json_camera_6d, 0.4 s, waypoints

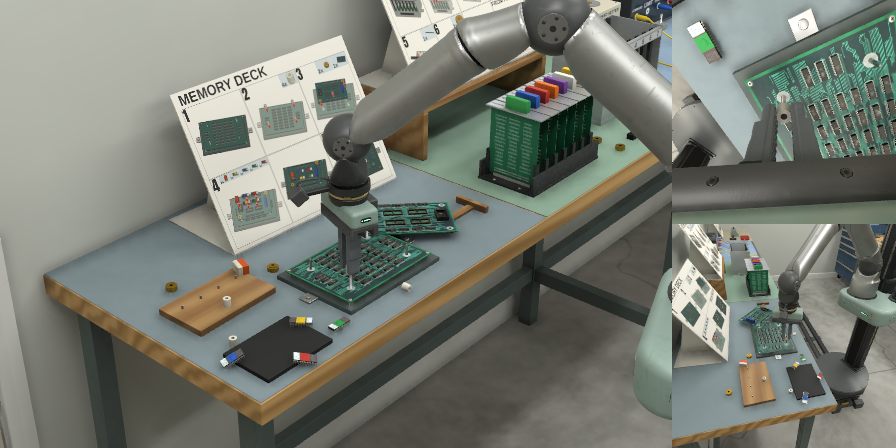R 23 64 1828, 2 88 48, -46 -42 78, 12. Base. Camera 1004, -2 -88 -48
{"arm": {"position": [0.023, 0.064, 1.828], "rotation": [-0.887, 0.240, -0.395, -0.461, -0.419, 0.782], "gripper": 0.012}, "base": [0.000, 0.000, 0.000]}

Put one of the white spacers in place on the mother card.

{"arm": {"position": [0.023, 0.067, 1.828], "rotation": [-0.887, 0.244, -0.393, -0.462, -0.426, 0.778], "gripper": 0.000}, "base": [0.000, 0.000, 0.000]}
